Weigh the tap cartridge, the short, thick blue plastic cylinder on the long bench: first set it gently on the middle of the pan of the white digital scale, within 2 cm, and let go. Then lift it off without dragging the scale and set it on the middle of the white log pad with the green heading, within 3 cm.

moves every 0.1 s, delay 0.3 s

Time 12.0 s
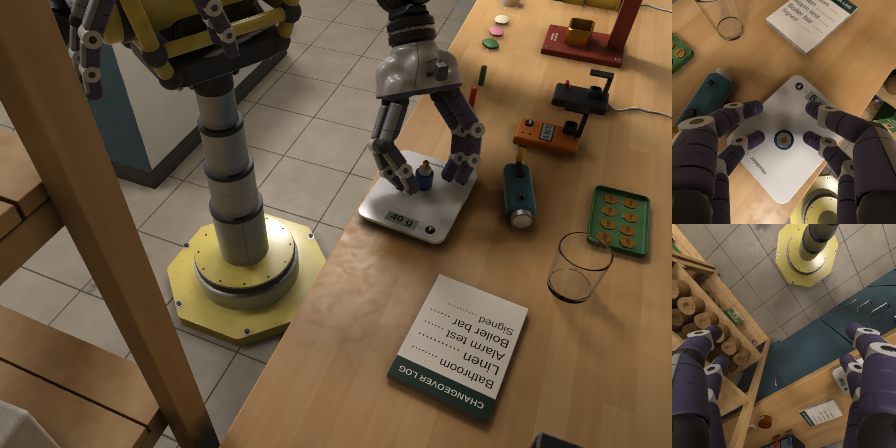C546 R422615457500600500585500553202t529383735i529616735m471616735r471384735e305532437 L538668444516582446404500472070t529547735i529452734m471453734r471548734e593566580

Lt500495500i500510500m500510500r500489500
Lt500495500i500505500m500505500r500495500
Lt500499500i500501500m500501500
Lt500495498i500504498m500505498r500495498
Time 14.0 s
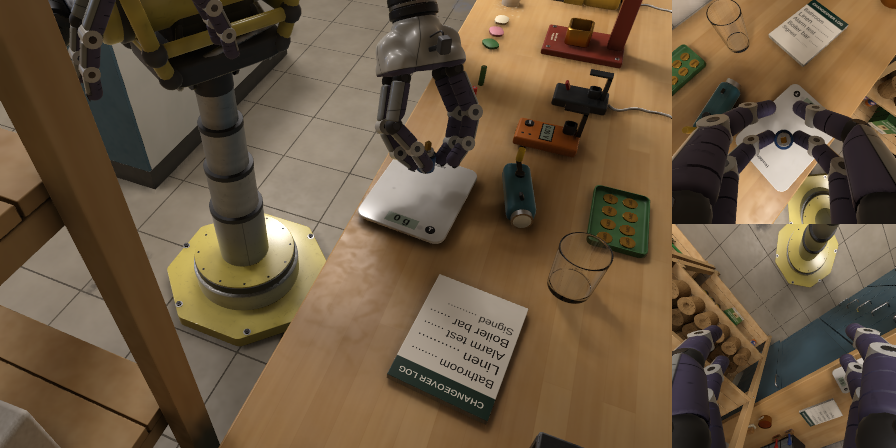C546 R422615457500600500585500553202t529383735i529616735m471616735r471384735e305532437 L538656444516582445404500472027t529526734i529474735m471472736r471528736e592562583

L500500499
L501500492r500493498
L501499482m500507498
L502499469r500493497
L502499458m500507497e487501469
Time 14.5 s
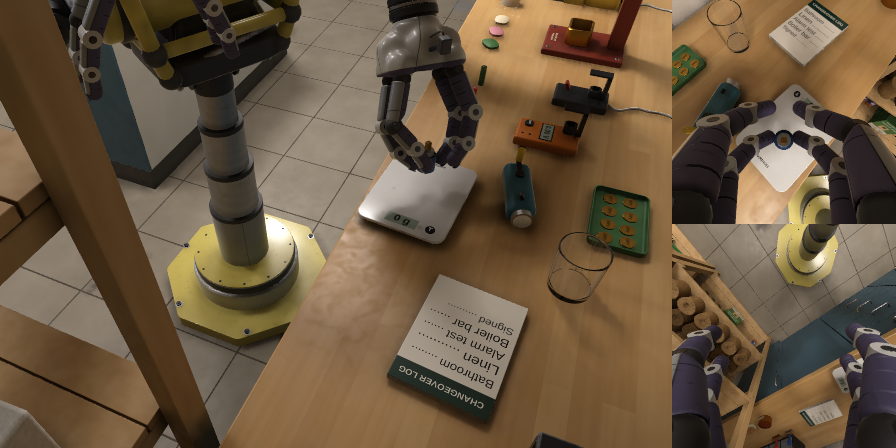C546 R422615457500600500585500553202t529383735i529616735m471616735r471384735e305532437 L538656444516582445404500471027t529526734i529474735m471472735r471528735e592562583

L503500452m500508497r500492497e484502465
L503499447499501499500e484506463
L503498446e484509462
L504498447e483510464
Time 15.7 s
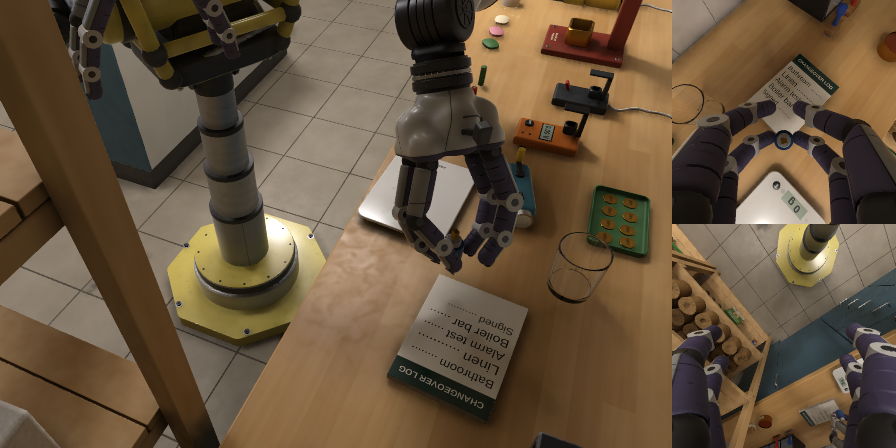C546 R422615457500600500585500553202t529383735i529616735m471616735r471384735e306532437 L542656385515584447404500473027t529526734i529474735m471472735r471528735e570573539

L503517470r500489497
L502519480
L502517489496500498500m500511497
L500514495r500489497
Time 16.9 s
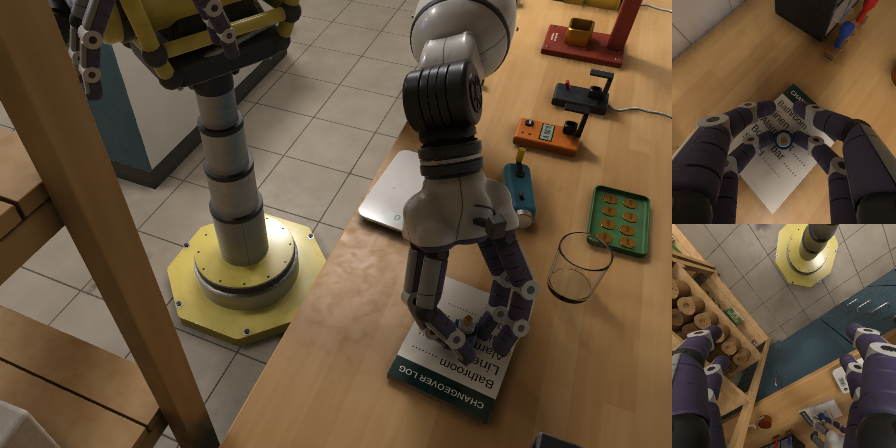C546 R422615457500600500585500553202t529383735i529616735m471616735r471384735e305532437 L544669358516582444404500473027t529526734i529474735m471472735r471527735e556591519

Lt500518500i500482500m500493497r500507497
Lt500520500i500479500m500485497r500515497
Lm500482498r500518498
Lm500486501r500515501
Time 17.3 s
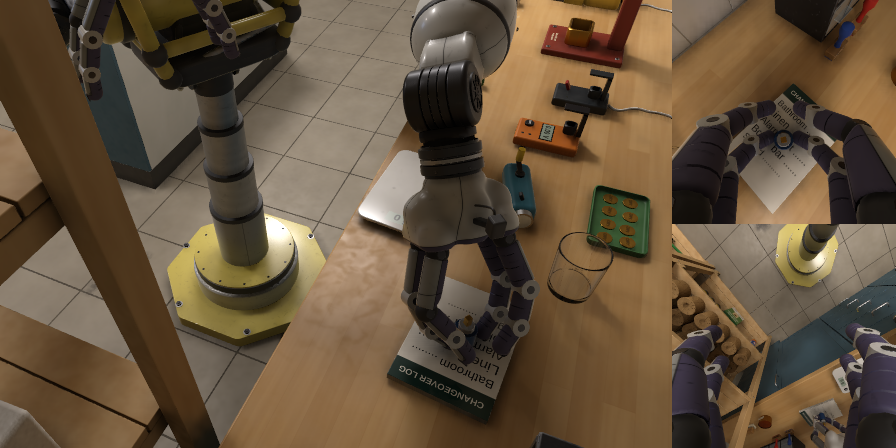C546 R422615457500600500585500553202t529383735i529616735m471616735r471384735e305532437 L544669358516582445404500473029t529528735i529473735m471472735r471527735e556591519

Lm500492502r500508502
L500499501
L500491502
L499481504m500500501r500500501
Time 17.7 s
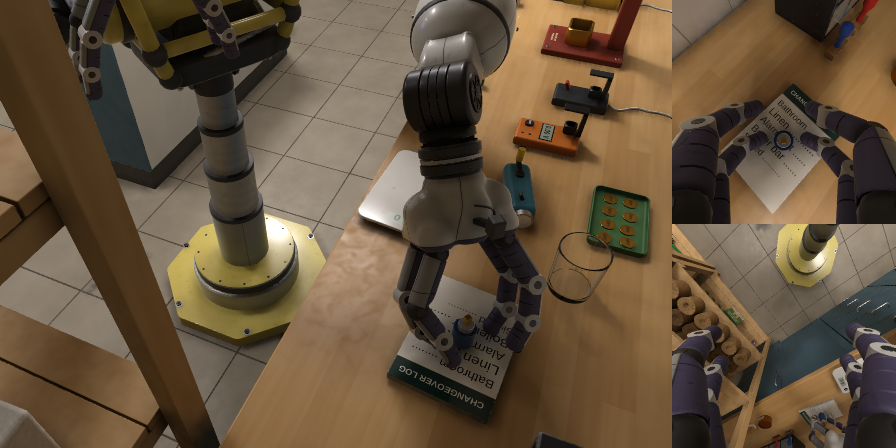C546 R422615457500600500585500553202t529383735i529616735m471616735r471384735e305532437 L544669358516582444404500473069t529547735i529453735m471456732r471544732e556591519

L497470509
L496463514t500504500i500496500m500496501r500504501e502475511
L495461519m500496500
L493461524t500505500i500495500m500495500r500505500
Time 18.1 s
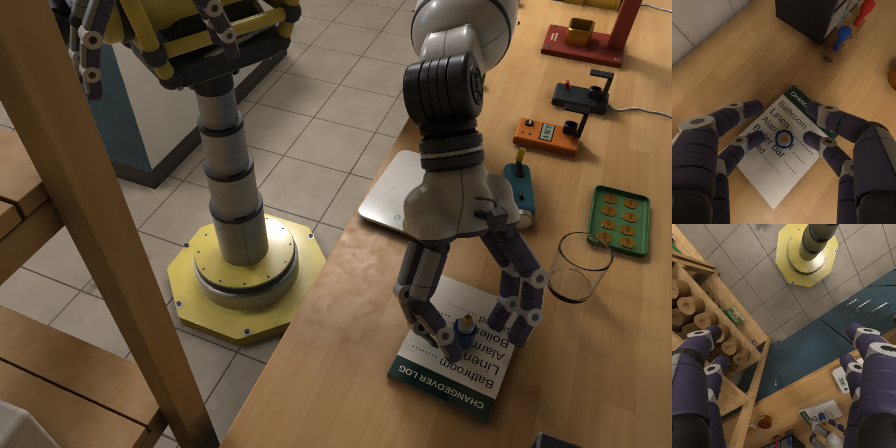C546 R422615457500600500585500553202t529383735i529616735m471616735r471384735e305532437 L543664359516581444404500473070t529548735i529452735m471452734r471548734e557586522

L492464528t500505500i500495500m500495500r500505500
L493468530t500505500i500495500m500495500r500505500
L492472530t500506500i500494500m500494500r500506500
L492475529t500505500i500495500m500495500r500505500
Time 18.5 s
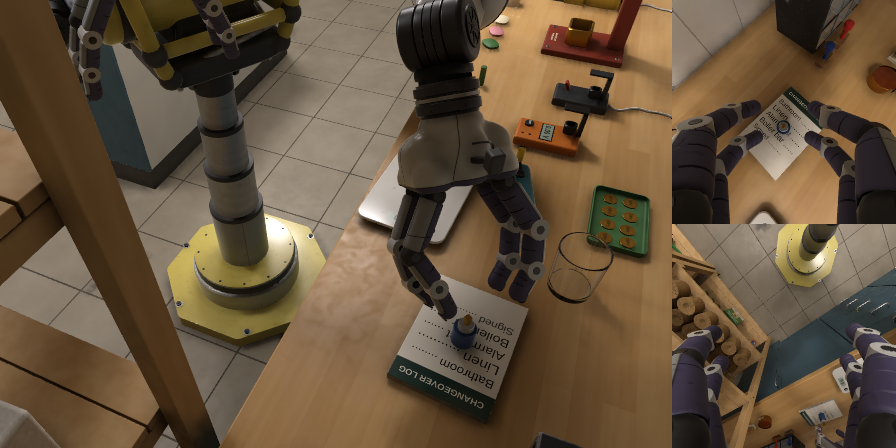C546 R422615457500600500585500553202t529383735i529616735m471616735r471384735e305532437 L541648367516581444404500473078t529552735i529448735m471448735r471552735e559577528

L493480523t500506500i500493500m500493500r500507500
L495486517m500495500
L498494509
hold
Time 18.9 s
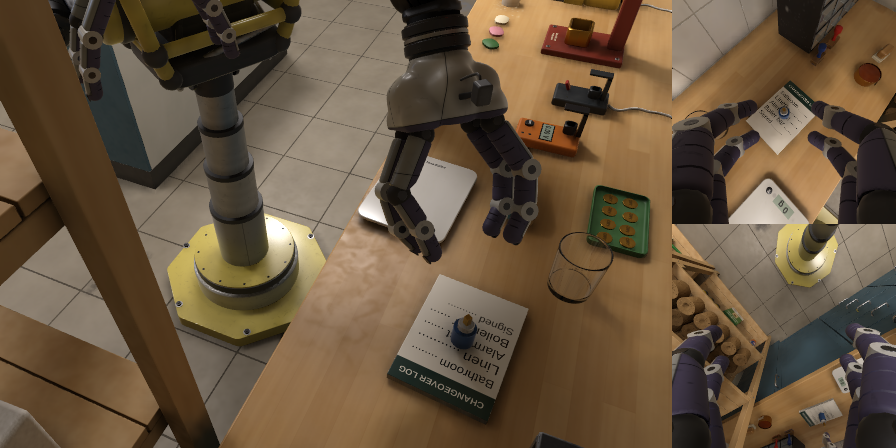C546 R422615457500600500585500553202t529383735i529616735m471616735r471384735e305532437 L537634381517580443404500473092t529559734i529441735m471441735r471559735e565565540

hold
hold
hold
hold
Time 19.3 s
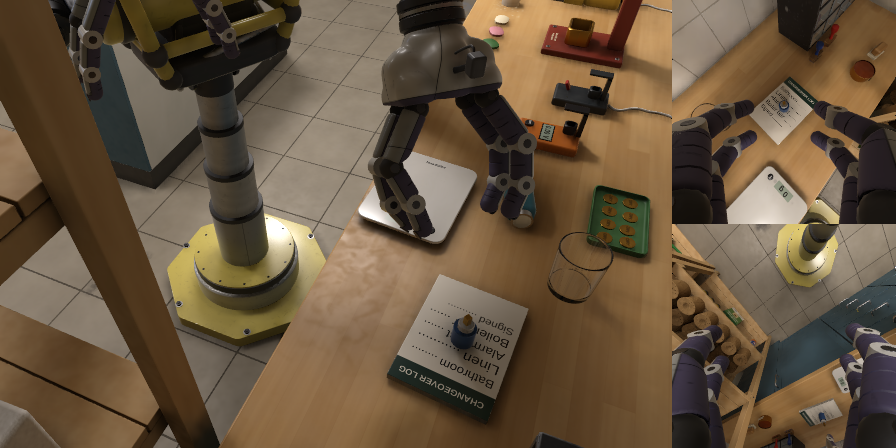C546 R422615457500600500585500553202t529383735i529616735m471616735r471384735e305532437 L536632384516581444404500473099t529562734i529437735m471438735r471563735e566564541

hold
hold
hold
hold
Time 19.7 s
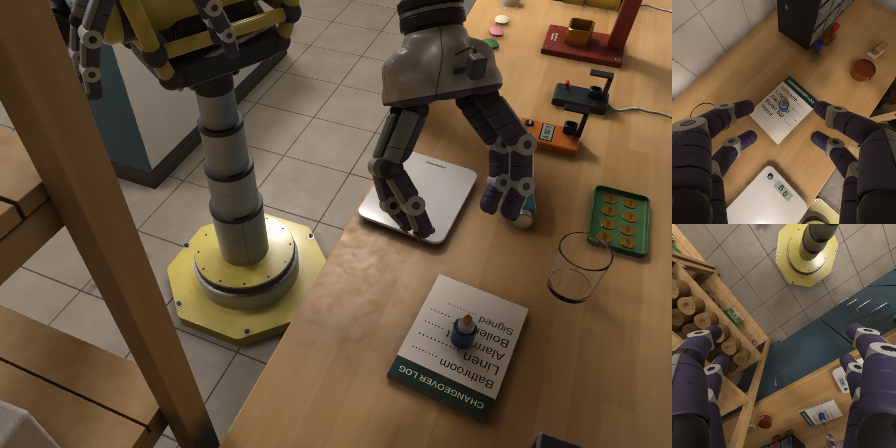C546 R422615457500600500585500553202t529383735i529616735m471616735r471384735e305532437 L536632384516582444404500473100t529562734i529437735m471438735r471563735e566564541

hold
hold
hold
hold
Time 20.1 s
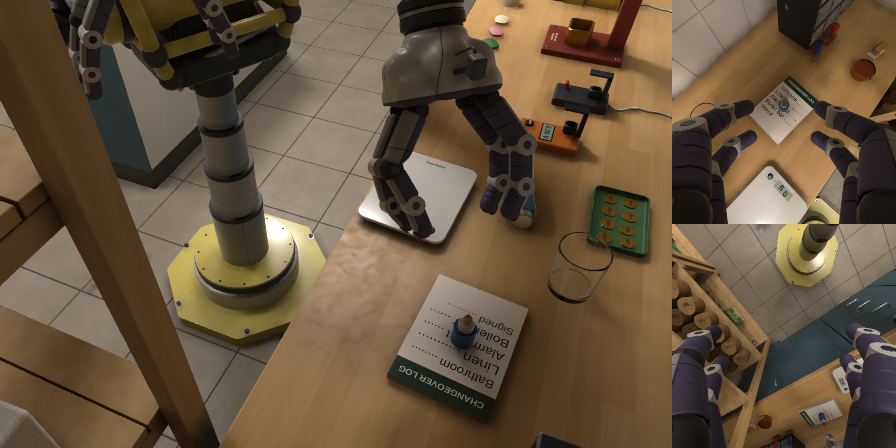C546 R422615457500600500585500553202t529383735i529616735m471616735r471384735e305532437 L536632384516582444404500473100t529562734i529437735m471438735r471563735e565564541

done
